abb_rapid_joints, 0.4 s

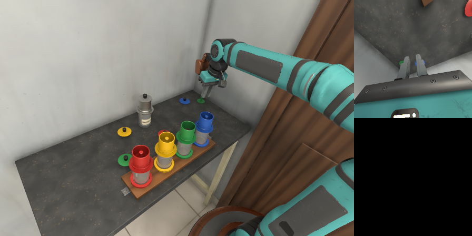R joints 7 -10 110 1 69 -1, 589 -60 143, 18 -1 -98, 10 100 0, 17. Camera 32 492 613, 62 -46 -63, -51 -85 12
MoveAbsJ [6.7,-10.0,109.9,0.5,69.4,-1.3], vmax, fine, tool0;
g_MoveTo 17.3;

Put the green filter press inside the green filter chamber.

MoveAbsJ [12.4,-2.5,107.7,1.6,56.6,-4.1], vmax, fine, tool0;
